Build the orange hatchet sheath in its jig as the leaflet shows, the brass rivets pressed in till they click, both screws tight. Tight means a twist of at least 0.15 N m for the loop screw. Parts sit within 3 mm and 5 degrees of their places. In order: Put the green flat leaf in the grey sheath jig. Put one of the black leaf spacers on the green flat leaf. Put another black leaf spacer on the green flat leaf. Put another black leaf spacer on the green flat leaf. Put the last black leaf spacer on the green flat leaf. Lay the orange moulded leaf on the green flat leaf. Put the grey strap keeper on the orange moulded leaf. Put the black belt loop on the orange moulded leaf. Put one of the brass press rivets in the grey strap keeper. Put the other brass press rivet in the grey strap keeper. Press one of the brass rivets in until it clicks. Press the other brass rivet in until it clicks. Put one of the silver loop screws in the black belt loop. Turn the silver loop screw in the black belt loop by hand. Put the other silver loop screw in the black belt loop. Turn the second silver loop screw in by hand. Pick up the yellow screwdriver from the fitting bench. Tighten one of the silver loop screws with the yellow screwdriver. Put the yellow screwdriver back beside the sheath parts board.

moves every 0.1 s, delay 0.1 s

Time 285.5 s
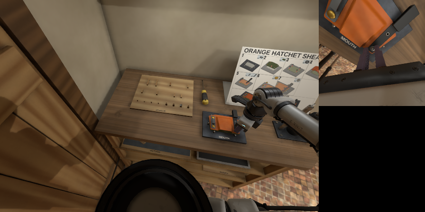C553 R589652328500600500551500586015e589564242

R500500501500438499500
R500500501500438499500e501509498
R500501500499439500500
R500502500499442500500
R500502501500449500485
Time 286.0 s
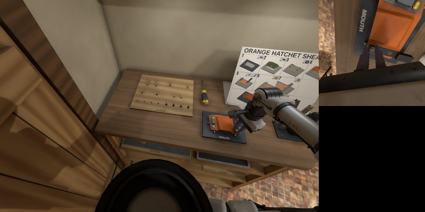C553 R590652329500600500449500586015e589568241

R500502501500468500500
R500501500
R500500500500498500500
hold
R500500500
R500500500500503500500
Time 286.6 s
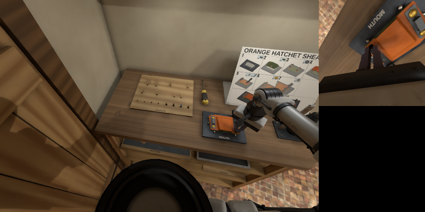C553 R590652329499600500426499568008e589568241

R500500500500521500500
R500500500500541500500
R500500499500554500500
R500500499500559500500
R500500499501561500500
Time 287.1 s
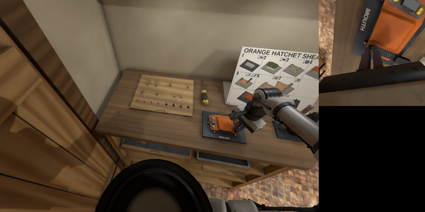C553 R589652329500600500477500597008e589567242

R500500499501561500500
R500500499501562501500
R499500499500562501500
R499500499500562501500
R499500499500562501500
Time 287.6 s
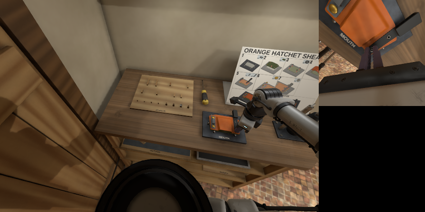C553 R589652329500600501576499565008e589564242

R499500499500562501500e500499501
R499500499500562501500
R499500499500561501500
R498500499500561501500
R498500499500562501500
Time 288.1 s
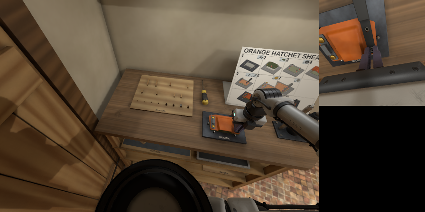C553 R589653329500600500593500463008e588563243

R498500500500562501500
R498500500500562501500
R498500500500562501500
R499500500500562501500
R499500500500561501500
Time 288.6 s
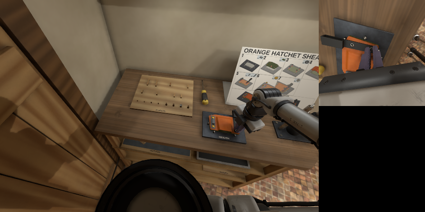C553 R589653329500600500508500400008e588559245

R499500501500561501500e499496504
R499500501500561501500
R500500501501559501500
R501500500501552500500
R500499500500533500500
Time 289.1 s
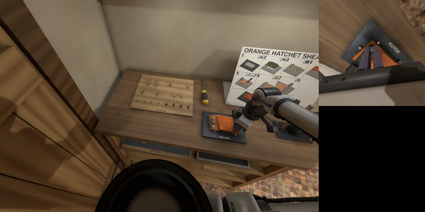C553 R589653329500600500417500444008e587555246

hold
R500500500
hold
R500500500500500500510
R500500500500500500506
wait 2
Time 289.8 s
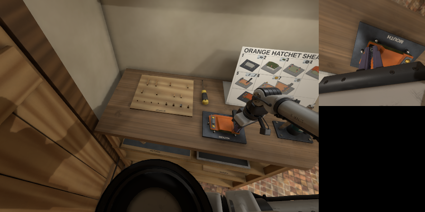C553 R589653329500600499408499461007e587555247

hold
hold
R500499500
R500492500
R498485503500498500500
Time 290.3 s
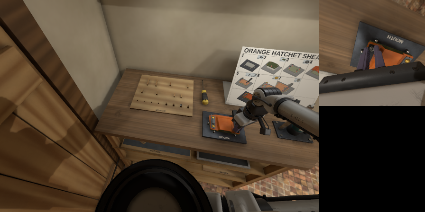C553 R589651329500600499408499461013e587554247

R493482511500489500500
R486482519500478500500
R482485522500468500500
R480489522500463500500
R480493520500461499500
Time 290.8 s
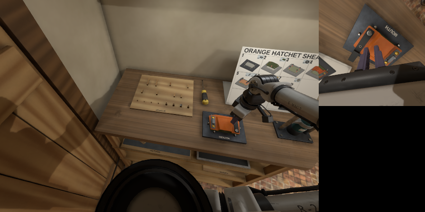C553 R582643337500600499431499427013e586552252

R480495520500460499500
R480496518500460500500e501509515
R480497518500460500500
R480498517500460500500
R479499517500460500500
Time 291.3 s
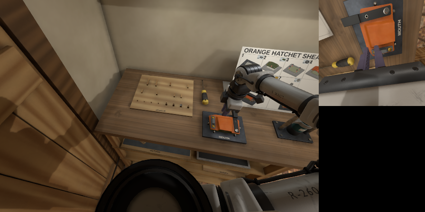C553 R572641346500600500496500400013e586555261

R478500517500460500500
R478500516500460499500
R477500515500460499500
R476501515500460500500
R476502515500460500500
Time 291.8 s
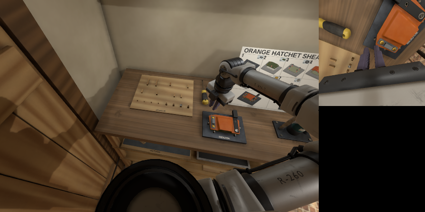C553 R560641354500600500563500422013e585558270

R476502515500460500500
R475502514500460500500
R474503513500461500500
R473504512500461500500
R472505512500460499500
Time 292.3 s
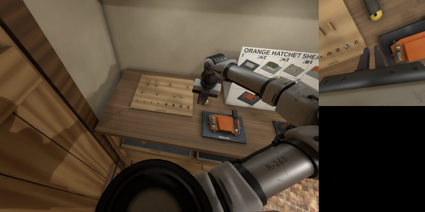C553 R547643361500600500598500482013e582562280

R471506512500460499500
R470507511500461500500
R470509509500464500500
R471510507500469500500
R476510505500478500500
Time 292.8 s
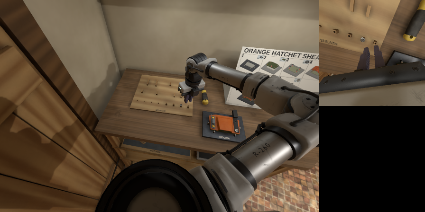C553 R532647366500600500589500546013e578566291

R482508503500488500500e496508509
R491505501500495500500e498507505
hold
R500500500
hold
R500501500
R501506501
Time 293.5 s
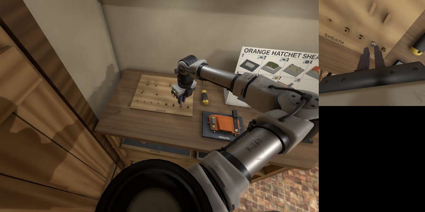C553 R527649367500600500583500556013e576568293

R502511501
R501512501500500501500
R501511501
R501509501
R500508500
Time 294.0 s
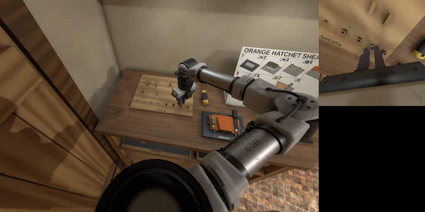C553 R528654367499600500583501556013e576571294

hold
hold
R500500500
R500500500500500500487
hold
hold
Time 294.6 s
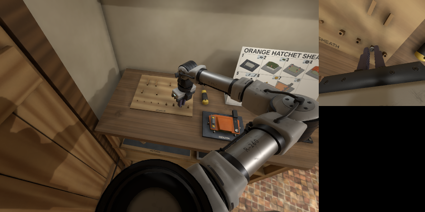C553 R528656367499600500583501556012e576572294

hold
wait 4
R501493500
R503485499500499500500
R513479494500491500500
R525478489500482500500
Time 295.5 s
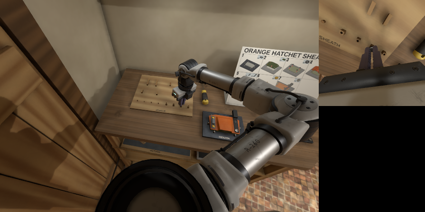C553 R529652367499600500582501557007e577569292

R533479486500472500500
R536483484500465499500
R536488484500461499500
R536491484500460500500
R536493483500460500500
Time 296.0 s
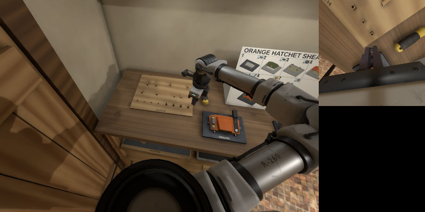C553 R546643360500600500539500592007e584565277

R536494483500461499500
R536496483500461499500
R537498484500460499500
R538499483499460499500
R538500483499460499500
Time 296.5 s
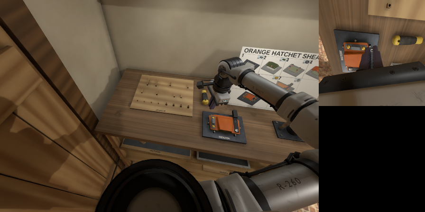C553 R565640351499600500470499595007e588566263

R540502483500461499500
R542504483500461499500
R540507484500465499500
R536509486499471500500
R527510489499481500500
